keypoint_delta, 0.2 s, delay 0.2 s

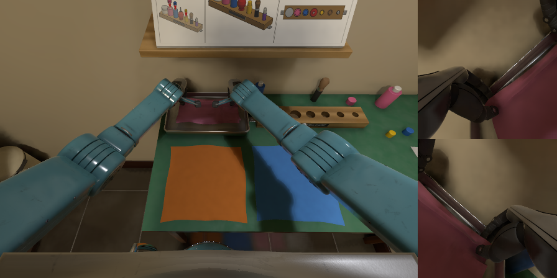R 90 571 552, 0 98 21, 1 -21 98, 14, tips 15 32 124, 21 61 125, 4 61 125. L -102 571 555, 0 98 21, -1 21 -98, 14, tips 15 -32 124, 21 -62 126, 4 -62 126. Base. Head 0 57. Camera 1361, 0 84 54, 100 0 0

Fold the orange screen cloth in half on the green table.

R500499501499502491500497510t500495500i500506501m500506501 L500499501500502491500498509t500505500i500495499m500495500 B500500500 E501500
